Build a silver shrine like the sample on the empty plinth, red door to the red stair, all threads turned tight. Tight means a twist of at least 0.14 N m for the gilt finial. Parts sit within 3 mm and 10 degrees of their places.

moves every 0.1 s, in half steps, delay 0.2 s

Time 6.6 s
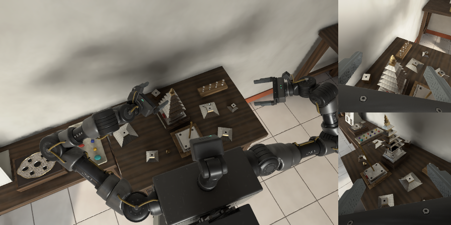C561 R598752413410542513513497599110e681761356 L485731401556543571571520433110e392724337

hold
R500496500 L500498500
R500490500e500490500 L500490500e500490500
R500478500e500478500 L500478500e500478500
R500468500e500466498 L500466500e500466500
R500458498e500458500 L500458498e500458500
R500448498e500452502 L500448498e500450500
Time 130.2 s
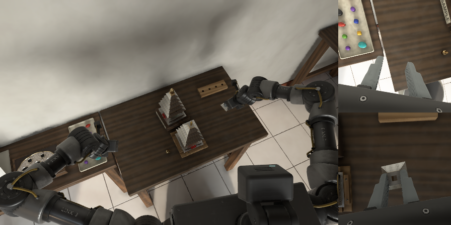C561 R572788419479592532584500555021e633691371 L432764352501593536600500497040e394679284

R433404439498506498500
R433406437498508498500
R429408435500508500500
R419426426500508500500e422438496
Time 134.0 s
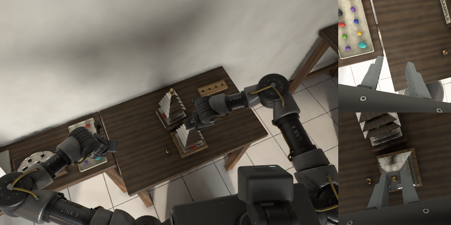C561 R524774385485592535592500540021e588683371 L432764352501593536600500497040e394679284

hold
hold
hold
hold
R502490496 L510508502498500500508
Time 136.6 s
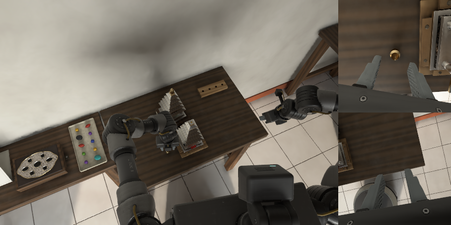C561 R614761385486593533593500538036e680678344 L495816367500600500600500509048e453708345

R550512503
R532508501500502500500
R516502500 L500500500
hold
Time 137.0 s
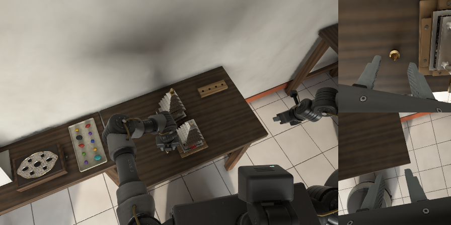C561 R627764386486593533593500537036e688682335 L495816367500600500600500509048e453709344

hold
R498500500
hold
L500506500500500500487
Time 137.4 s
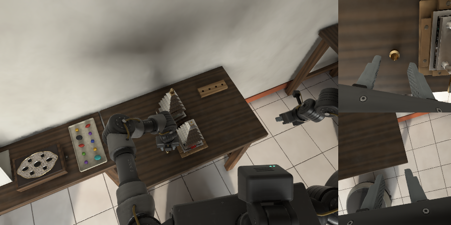C561 R628764386487593533593500537036e689682334 L495816367500600500600500509048e453709345

L500516498
L500528496498500502500
L500534498
L500534500
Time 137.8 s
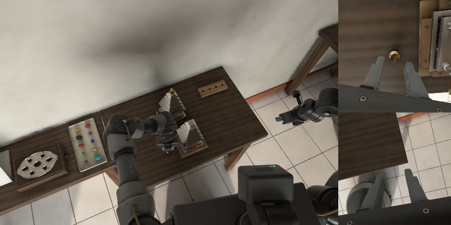C561 R628764386487593533593500537036e689682334 L495818367500600500600500509035e454711344

L500534500
L500532498
L500528500
L500520500
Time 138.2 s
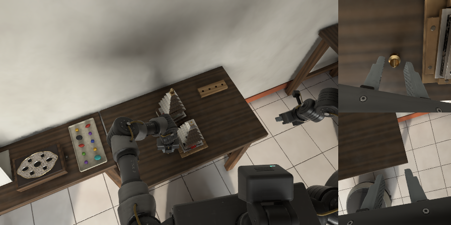C561 R628764386487593533593500537036e689682334 L495825367499600499600501509035e456716344

L500510500
hold
R500500500
hold
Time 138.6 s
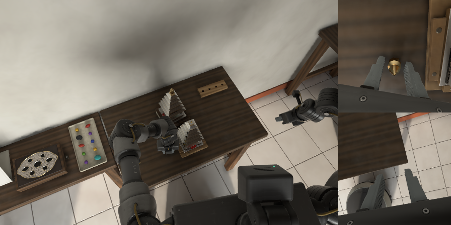C561 R628764386487593533593500537036e689682334 L495829367499600500600501509035e457718344

L500500500500500500465
hold
hold
hold
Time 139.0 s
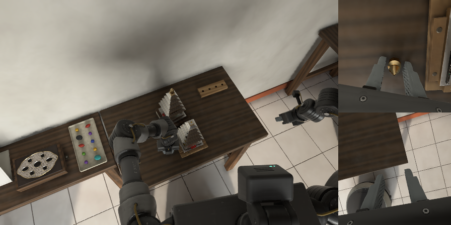C561 R628764386487593533593500537036e689682334 L495829367499600500600501509024e457718344

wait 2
L500488500
L500476500
L500460500
L502450502
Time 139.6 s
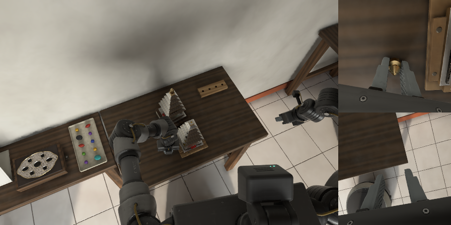C561 R628764386487593533593500537036e689682334 L496827367499600500600501509020e456716344

L506432504500496500500
L510420504500494500500
L516404506500492500500e494430510
L518392508498490500500
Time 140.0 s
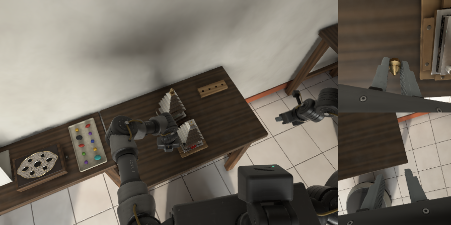C561 R628764386487593533593500537036e689682334 L496818367499600500600501510020e454711345

L520382510498490500500
L518378510500490500500
L518380510500490500500
L524380512500486500500
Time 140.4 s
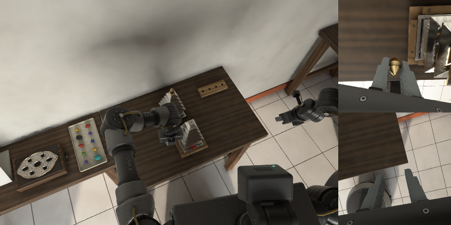C561 R628764386487593533593500537036e689683334 L500794369499600500599501516020e453692346

L540390519498478500500e538416505
L557404529498468500500e560416507
L575434537498460500500e578444512
L581466540500456500500
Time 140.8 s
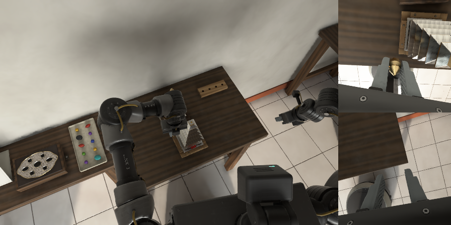C561 R628764386487593533593500537036e689682334 L504774371500600500597500526020e455680346

L575490537500460500500
L559502531500466500500e574496509
L542506523502476500500e556494505
L528502515502484500500
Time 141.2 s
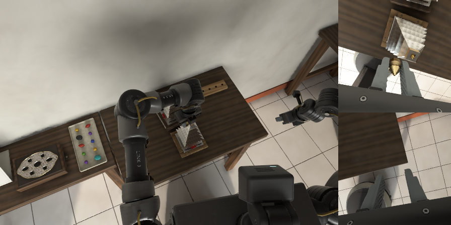C561 R629764386487593533593500537036e689683334 L521765380500600499584501554020e475674349

L514502506
L504500502
hold
hold
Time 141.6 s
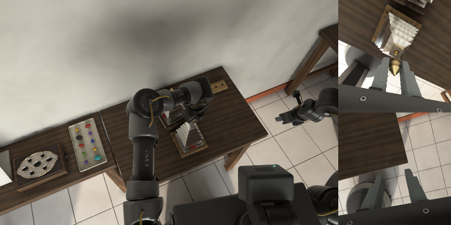C561 R628764386487593533593500537036e688682334 L526765382500600499578501562020e480674350

L494504506502500500500
L490510512
L490514512
L492514508
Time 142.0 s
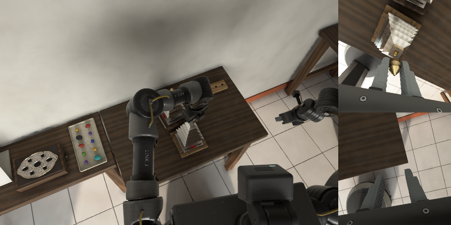C561 R628764386487593533593500537036e688682334 L526766383500600500578500562020e480674350

L496512504
L498512500
L500512498
L500512498
